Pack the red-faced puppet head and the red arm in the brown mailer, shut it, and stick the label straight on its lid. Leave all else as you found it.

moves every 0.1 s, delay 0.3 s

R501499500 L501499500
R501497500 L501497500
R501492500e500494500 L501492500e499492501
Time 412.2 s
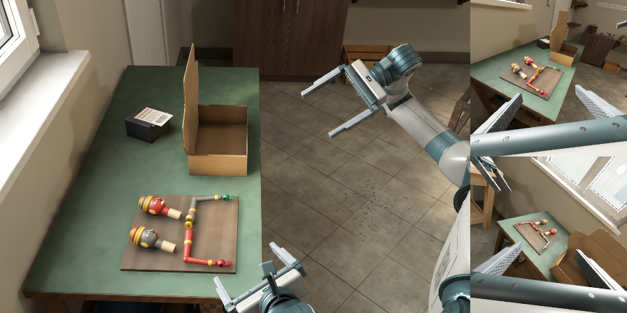C540 R553670501416547474454461580128e633701571 L505699401473547584586472543128e561677269

R501485500e500486500 L501485499e500485500
R502476500e500478500 L502476499e500477500
R502469500e498472499 L502469499e500470501
R502466500e497469499 L502466500e500467501
R501468500e498470499 L501467500e500467501
R501470500e499472500 L501470500e499470501
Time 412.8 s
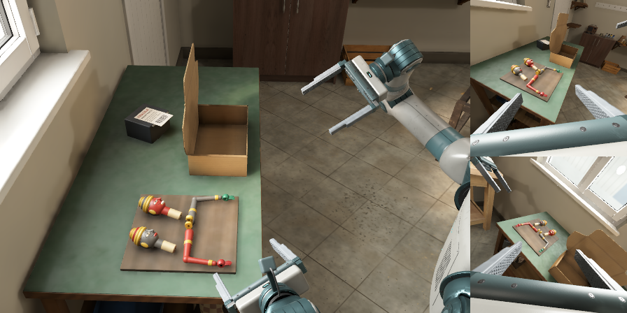C540 R553665501416547474454461580128e633695571 L504694401473547584586472543128e561671269

R501472500e500473500 L501471500e499471501
R501472500e500474500 L501472500e499472501
R501474500e500476500 L501474500e499473500
R502471500e499474500 L502471500e500471501
R502473500e500475500 L502473500e500473500
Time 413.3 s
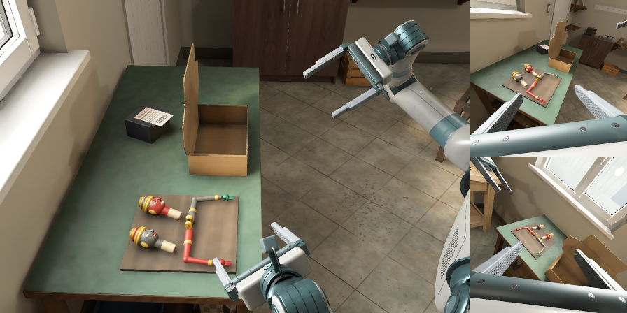C540 R553653501416547474454461580128e632683571 L504681401473547584586472543128e561659269

R502473500e500475500 L502473500e500473500
R501475500e500476500 L501475499e499474500
R501475500e501476500 L501475499e499473500
R501478500e502478501 L501478500e499475500
R501484500e502485501 L502484500e499481500
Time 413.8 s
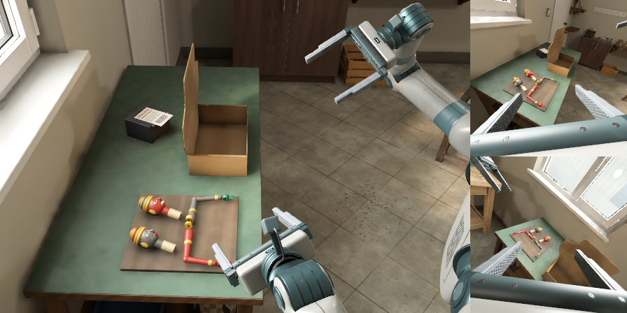C540 R553642501416547474454461580128e632672571 L505670401473547584586472543128e561648269

hold
hold
hold
hold
hold
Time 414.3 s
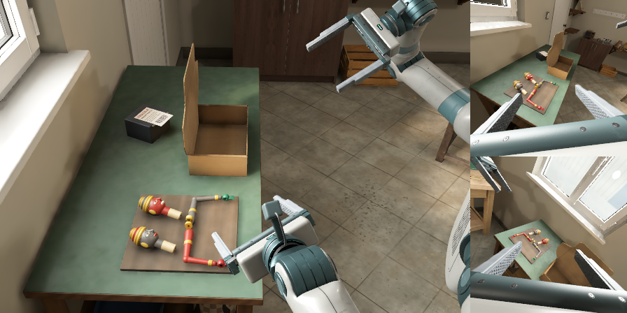C540 R553635501416547474454461580128e633666571 L505664401473547584586472543128e561642269

B500499501
B501494503
R502499500 B503487506
B505478509
B507471512
B509464515
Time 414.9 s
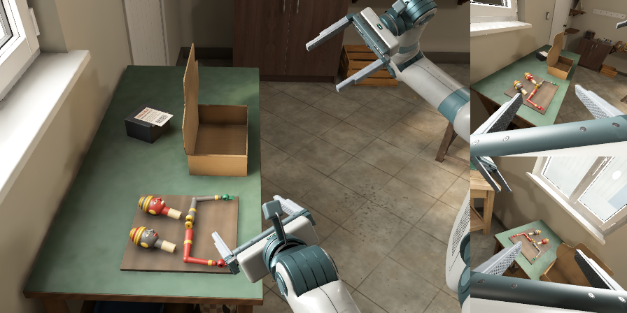C540 R552635501416547473453461579128e632666573 L505664401473547584585472544128e563642271

B510458519
B511451522
B513446524
B514441525
B515437527
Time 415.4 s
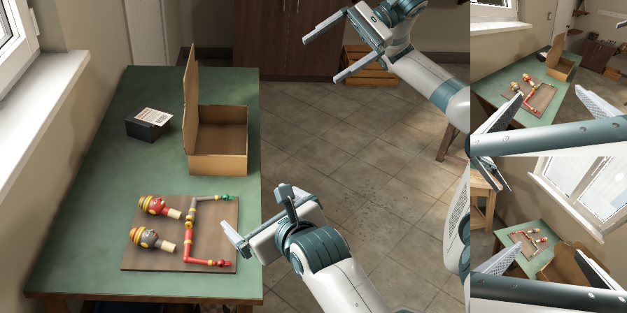C540 R551635514417547469449461577128e627666591 L509664411468547582583472548128e575642285

B516433529
B517431531
B518429532
B518428532
B518428532
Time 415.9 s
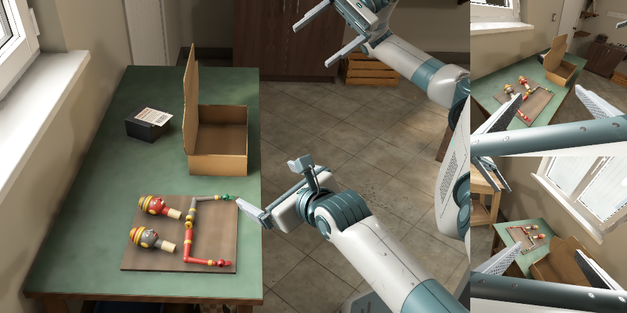C540 R548635536421547461442461571128e615666621 L516664430460547579578472556128e595642312

B518429532
B517430531
B517432530
B516435529
B515439527
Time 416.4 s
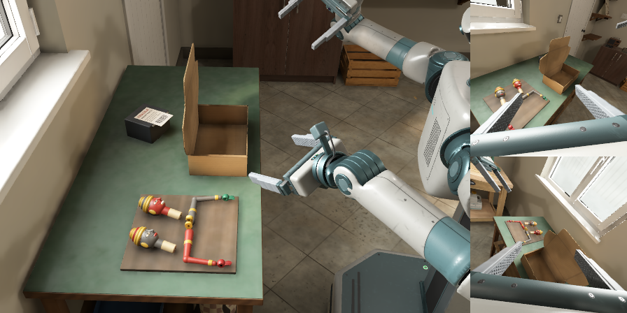C540 R541635561426547452434461564128e597666653 L522663452451547573571472565128e614642343

B513443525
B512448523
B511454520
B510461517
B508467514
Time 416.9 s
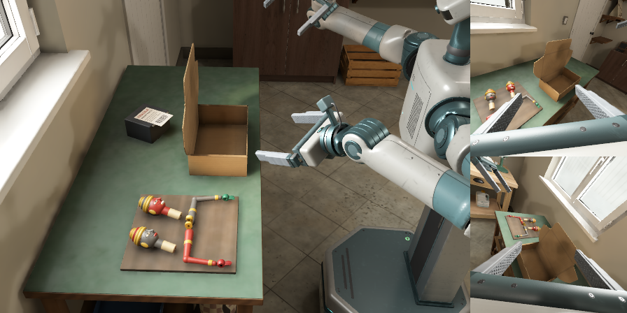C540 R532635582431547445428461557128e580666678 L524663471444547568564472572128e626642371

B506474512
B504482508
B502490505
hold
hold
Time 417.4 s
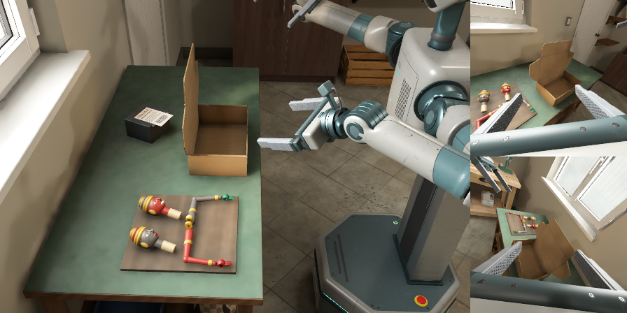C540 R526635594434547441425461553128e570666691 L525663482440547565560472575128e632642386

hold
hold
hold
hold
hold
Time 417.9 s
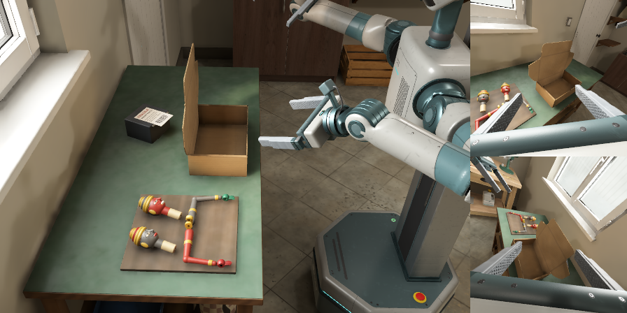C540 R526635594435547441424461553128e569666691 L525664482440547565559472575128e632642387

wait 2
L501499499
L501500498
L500500495500499500500
L500501492500498500500
L499502489
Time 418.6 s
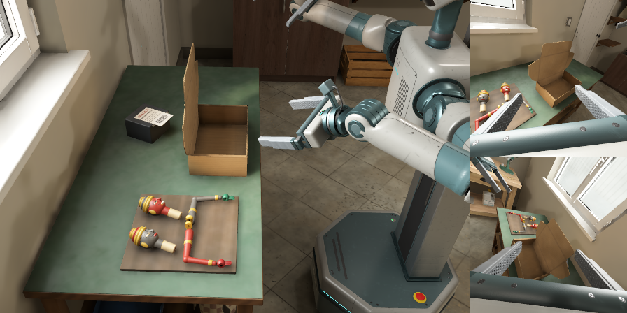C540 R526635594435547441424461553128e569666691 L525663483440547565559472575128e632642387

L498503488501497500500
L497504486501497500500
L496505485501496499500
L495506485e498521497
L495507486500497499500e497523497
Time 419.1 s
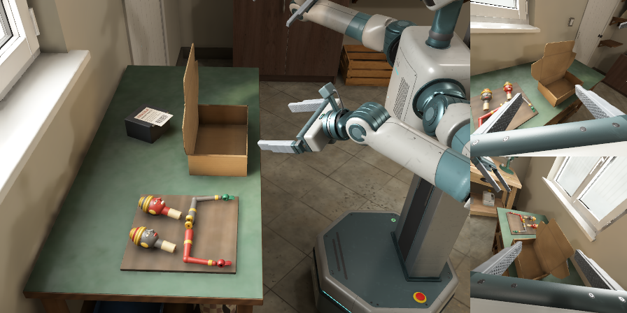C540 R526635594435547441424461553128e569666691 L524665479439547563557471577128e633648386

L494509487500497499500e492527498
L492510489500497498500e490530498
L491510491e485531499
L490511494500498498500e482532500
L489511497499498498500
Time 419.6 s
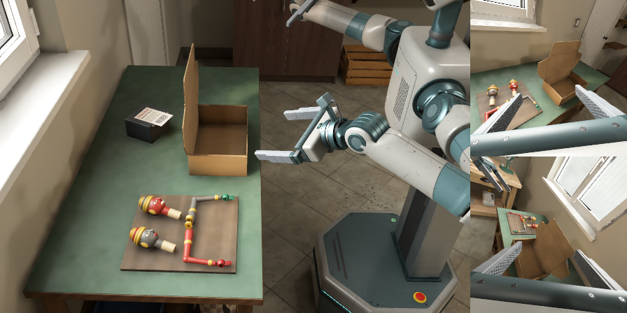C540 R526635594435547441424461553128e569666691 L521668473436547561554470579128e631657385

L488510500499499498500
L486510503498499498500e472526504
L485509506497500498500e474509504
L485507508496500498500e475502504
L485505510496500498500e469506507
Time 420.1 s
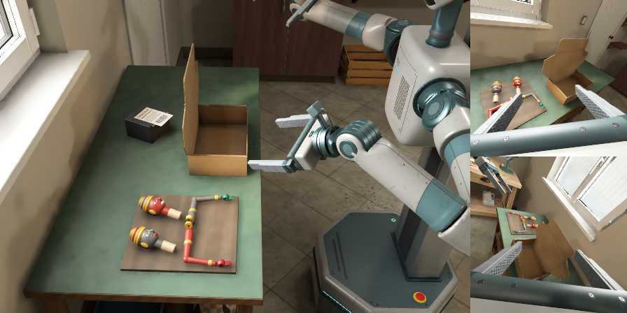C540 R526635594435547441424461553128e570666691 L516672471437549560551469580128e622673386

L484503512496501499500e466507509
L486502513496501499500e468507509
L487501512495501499500e469505509
L488500512495500499500e472503508
L489499512495500499500e472500509
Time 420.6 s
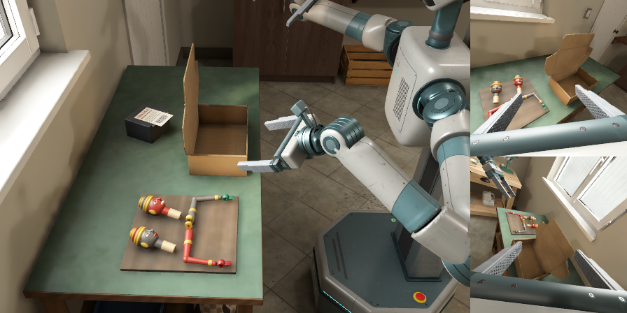C540 R526635594435547441424461553128e569666691 L510675475438554557551471581128e611674388

L491498511495500500500e476500508
L492498509496501500500e480499507
L494498507497501500500e484498506
L496498505498500500500
L498498504498500500500
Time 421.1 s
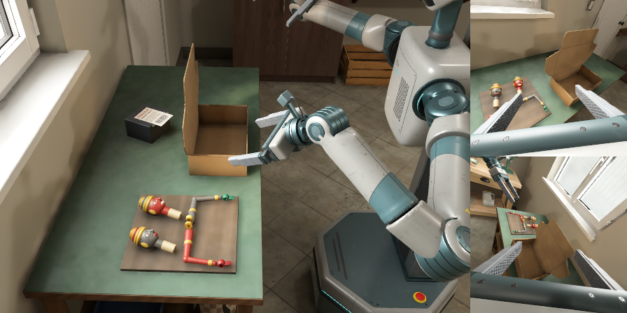C540 R526635594435547441424461553128e569666691 L505675479439558554551476583128e601674391

hold
hold
hold
hold
hold
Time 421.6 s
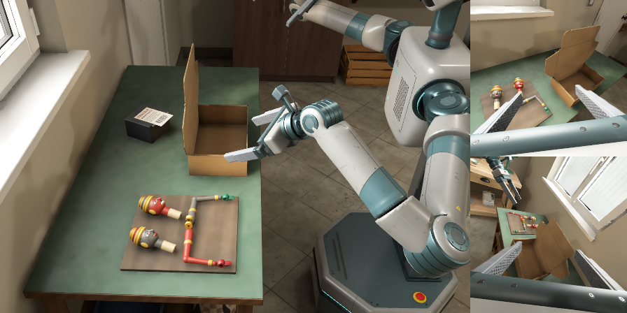C540 R526635594435547441424461553128e569666691 L503675481440560553551478583128e597674393

hold
L502498501
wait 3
R491510507502500496490 L490508499498499499495
R480522514503500492476 L479518498496498498487
R468535522505501487500 L465530497494496497500
R461542527506501485486 L456537497492495496493
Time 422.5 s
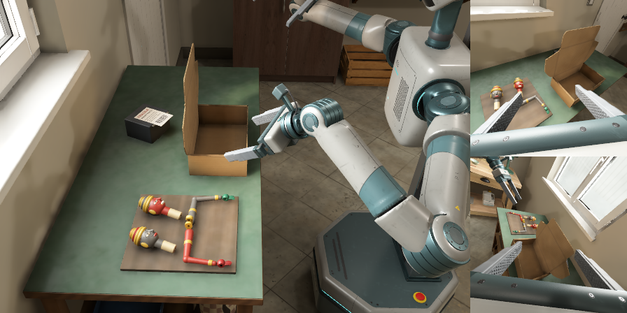C540 R526635594435547441424461553123e569666691 L503675481440560553551479583128e597674393

R458546530507501483500 L452540497491495496500
R458546531508501483486 L452541496491494495493
R458547531508501483500 L452541495490494495500
R458546530508502483486 L451541495490494496492
R458547530508502483500 L451541495490494496500
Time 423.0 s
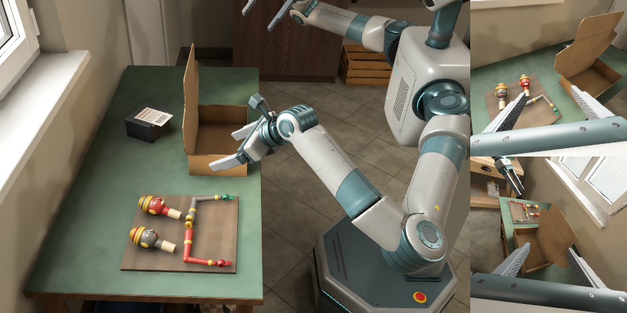C540 R512650603445563445418472550077e570672691 L487688480440567544546484587101e584679400

R457546530508502483486 L451541496491494496493
R458546531508501483500 L452541495491494496500e464507532
R459544530508501483492 L453539495491495496496
R465539526507501485500e483489483 L460533496492496497500
R472531521506502488500e487486487 L468526497493496497500
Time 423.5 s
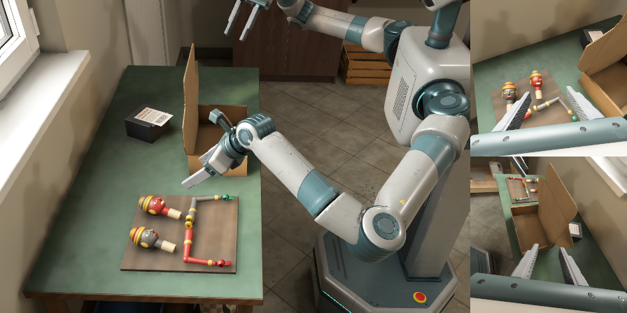C540 R494669615462580453414488549048e565674687 L467705478443576530538492592086e569684412

R483518514 L481516497
hold
L498501499
hold
hold
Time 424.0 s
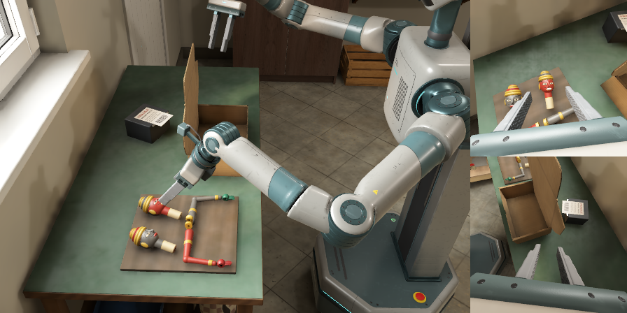C540 R482683625478589460413501550040e561671682 L453717476446582520533499594082e560685421

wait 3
R502498500
hold
hold
L494508502
L487519505
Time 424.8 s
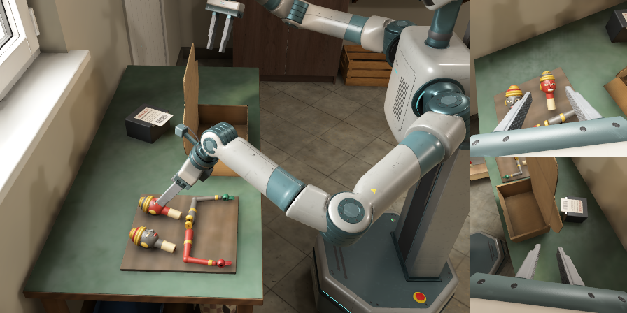C540 R482683625477589461414500550040e561671682 L452718476445581519533500594082e560685421

L479532508500499501500
L476539509
L477539509
L481534507
L486528505
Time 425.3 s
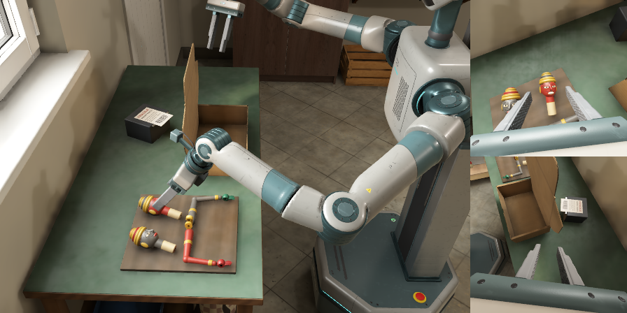C540 R482683625477589461414500550040e561671682 L447726478445581519532500595082e557689425

L489522504
L494514502
hold
L500502500500499500500
L501499500500499500492
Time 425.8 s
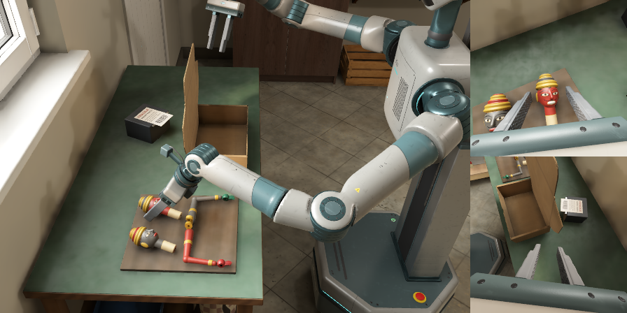C540 R482683625477589461414500550040e561671682 L440738480445581519532500595082e554694431

L501499500
L501499500500500500492
hold
L501499500500500500492
hold
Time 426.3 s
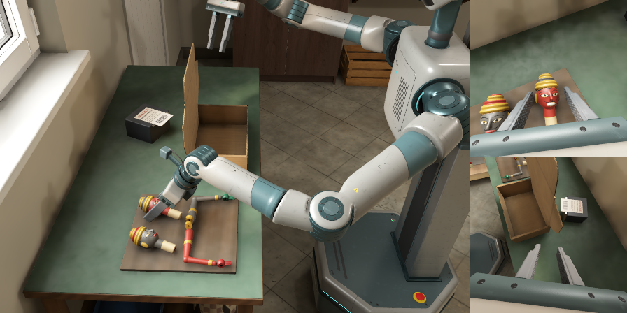C540 R482683625477589461414500550040e561671682 L440739481444581518531500595066e554694431

L501498500500500500492
hold
L501498500500500500492
hold
L501499500500500500492
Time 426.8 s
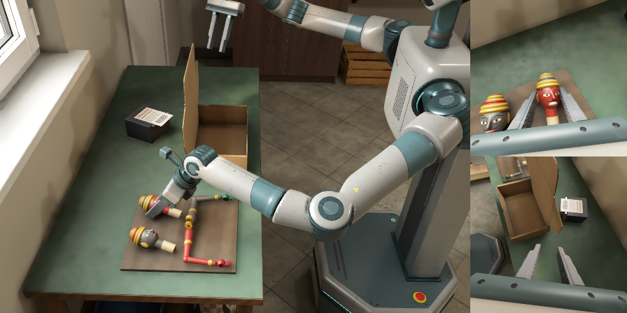C540 R482683625477589461414500550040e561671682 L440739481445581518531500595052e554694432

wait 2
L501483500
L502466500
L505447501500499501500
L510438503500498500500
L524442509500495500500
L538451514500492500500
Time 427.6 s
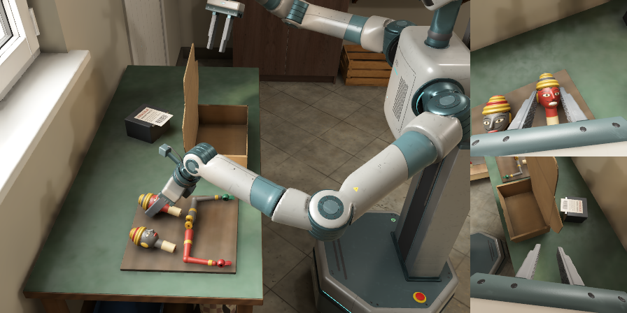C540 R481683625477589461414500550040e561671682 L440733481445581518531500595051e553690431

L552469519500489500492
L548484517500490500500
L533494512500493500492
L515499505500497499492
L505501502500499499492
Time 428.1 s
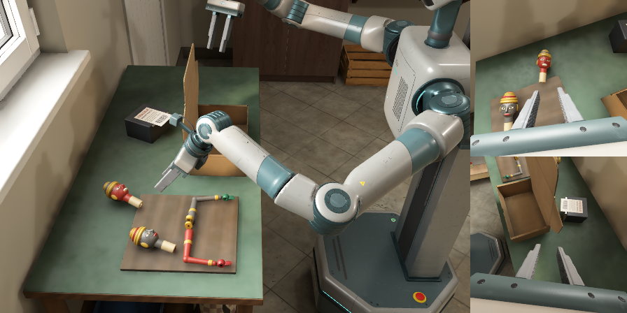C540 R482683625477589461414500550040e561671682 L452713485442581513522500597036e556684426

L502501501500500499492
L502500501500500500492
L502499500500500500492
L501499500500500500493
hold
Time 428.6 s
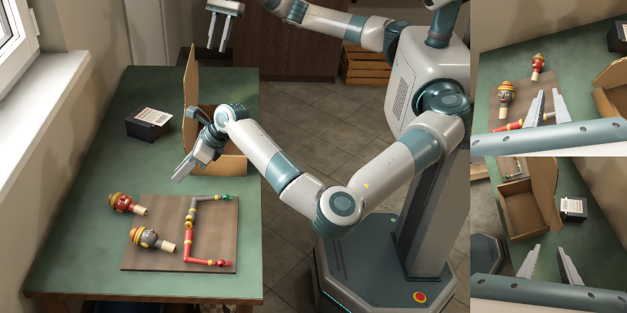C540 R481683625477589461414500550040e561671682 L458713487442581510518500598015e556684425

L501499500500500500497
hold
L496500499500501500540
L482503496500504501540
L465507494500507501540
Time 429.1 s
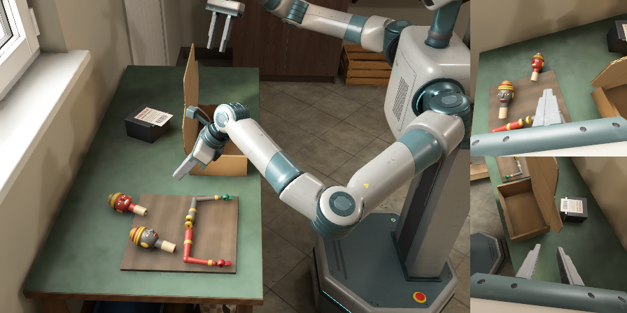C540 R482683625477589461414500550040e561671682 L458713487442581510518500598000e556684425

L449510491501510501540
L440512489501512501527
L435513489501513502500
L437519491501512502500
L445531497500509502500
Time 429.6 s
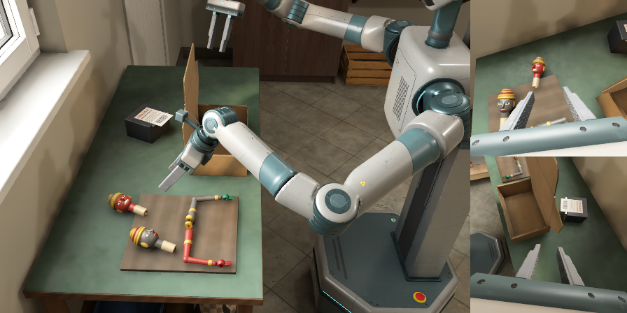C540 R482683625477589461414500550040e561671682 L446716486444581515526500597082e552684431

L455542503
L466548507499502502500
L474546508
L481540507
L487530505
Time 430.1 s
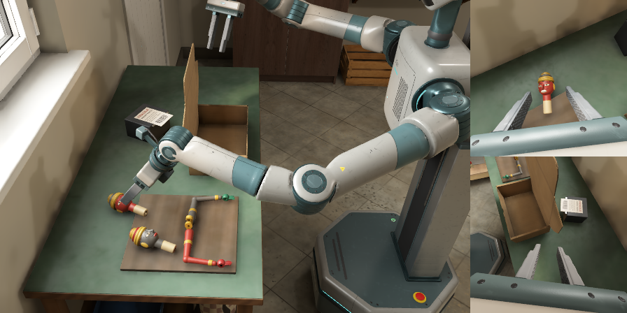C540 R481683625477589461414500550040e561671682 L423727484446580524539499592082e542685449

hold
hold
L501501500
L502499500500500500492
L502499500
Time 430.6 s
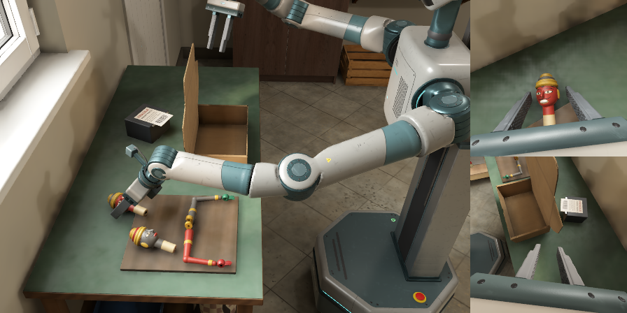C540 R481683625477589461414500550040e561670682 L416741486445580524539500592082e538688460

L502499500500500500492
hold
L502499500500500500492
L502498499
L502498499500500500492
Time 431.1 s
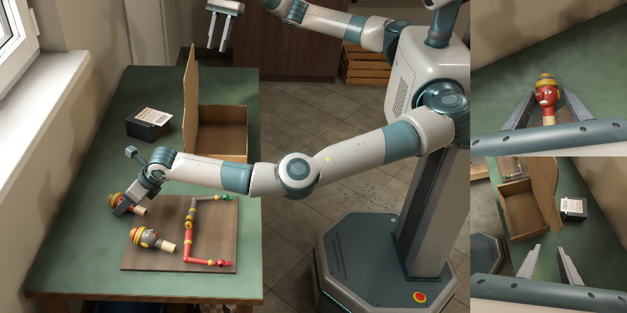C540 R482683625477589461414500550040e561671682 L416741487445580523539500592066e538688460

hold
L502498500500500501492
hold
L502499500500500500492
hold
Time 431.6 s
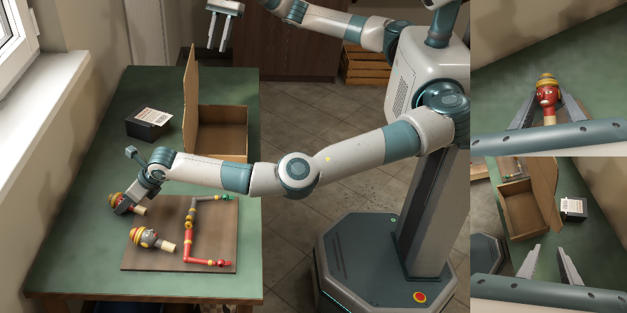C540 R482683625477589461414500550040e561671682 L416741486445580523539500592052e538688460

hold
hold
L502481500
L502463500
L504442500500499501500
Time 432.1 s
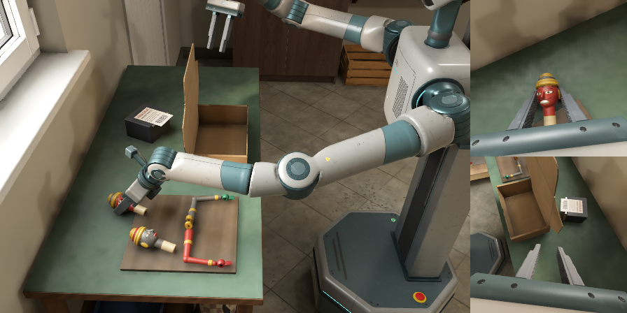C540 R482683625477589461414500550040e561671682 L416741486445580523539500592051e538688460

L510434501
L521439503501497500500
L534449506501495500500
L547465508501492499500
L559480510500490500500
